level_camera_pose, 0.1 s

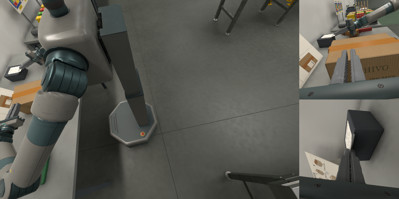R -1151 758 760, -78 18 -60, 20 98 4, 0. L -886 673 347, -33 17 93, 94 0 33, 8. Base. Camera 840, -5 88 48, 100 5 0
R212690440422518440520598504000 L278668337467517593594500533008 B500500500

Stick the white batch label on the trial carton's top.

R214685440422519440521598504000 L278668337467517593594500533009
